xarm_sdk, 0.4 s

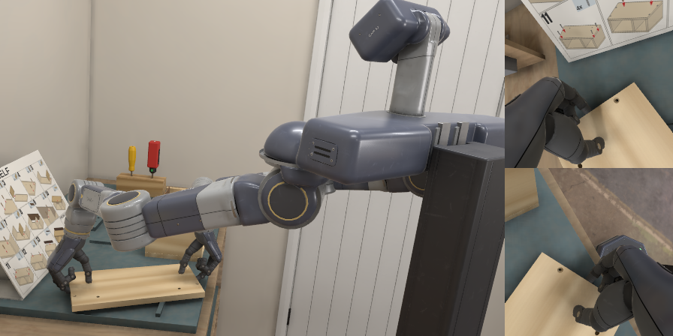R 534 109 58, 14 50 -85, -24 -82 -52, 22, tips 15 21 125, 15 72 125, 6 43 74, -10 40 66, -21 39 59. L 609 388 60, -12 -41 -91, -24 -87 42, 22, tips 15 -21 124, 15 -73 125, 6 -44 74, -10 -40 66, -21 -39 59. Base. Camera -473 769 678, 75 -62 -25, -61 -78 10
right.set_servo_cartesian([533.9, 109.0, 58.2, -148.6, 0.1, -16.1])
right.set_gripper_position(192)
right.move_thumb(15.0, 20.9, 124.6)
right.move_index(15.0, 71.8, 124.9)
right.move_middle(6.3, 43.5, 74.1)
right.move_ring(-9.6, 40.2, 66.2)
right.move_little(-21.2, 39.1, 59.5)
left.set_servo_cartesian([609.3, 388.0, 60.2, 155.0, 0.2, -15.7])
left.set_gripper_position(195)
left.move_thumb(14.9, -21.2, 124.5)
left.move_index(14.7, -72.8, 125.3)
left.move_middle(6.3, -43.5, 74.3)
left.move_ring(-10.0, -40.3, 66.0)
left.move_little(-21.4, -39.1, 59.4)
base.move(0.0, 0.0, 0.0)

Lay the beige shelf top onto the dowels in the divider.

right.set_servo_cartesian([531.8, 112.5, 61.0, -146.8, 0.1, -15.6])
right.set_gripper_position(39)
right.move_thumb(15.0, 20.9, 124.5)
right.move_index(19.0, 43.8, 116.4)
right.move_middle(6.2, 43.9, 74.5)
right.move_ring(-9.7, 40.2, 66.5)
right.move_little(-20.6, 39.2, 59.4)
left.set_servo_cartesian([610.7, 382.1, 58.1, 153.6, 0.1, -16.4])
left.set_gripper_position(44)
left.move_thumb(15.0, -21.2, 124.5)
left.move_index(18.5, -44.1, 116.5)
left.move_middle(6.3, -43.4, 74.1)
left.move_ring(-10.1, -40.7, 65.8)
left.move_little(-21.1, -38.7, 59.3)
base.move(0.1, -0.2, 0.0)
